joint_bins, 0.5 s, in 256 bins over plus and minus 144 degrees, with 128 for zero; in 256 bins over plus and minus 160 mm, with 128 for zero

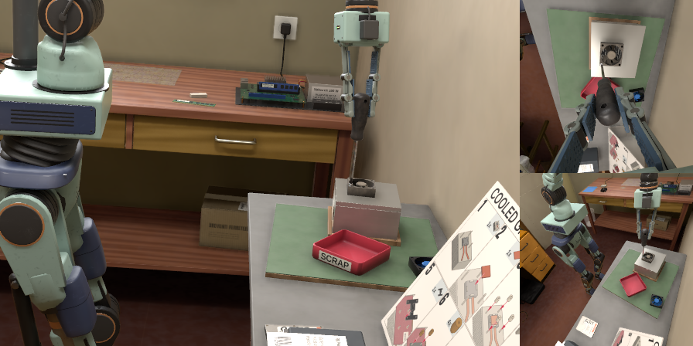R joints 8 35 10 85 -23 60 92, 598 -82 276, 5 -24 -97, 99 17 1, 30. Torso joints 433. Base. Camera 227 -1705 708, 11 94 -34, 99 -8 8

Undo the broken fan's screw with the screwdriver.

146 124 143 139 129 115 72 0 128 128 128 128
